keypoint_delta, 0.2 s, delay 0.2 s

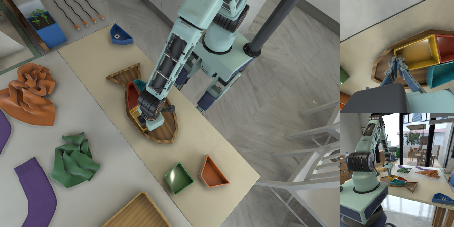R -17 734 238, -3 100 3, -54 -4 84, 4. Base. Camera 1576, 10 92 38, 99 -10 0

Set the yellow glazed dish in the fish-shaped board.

R500500500513501480487499520 B500500500
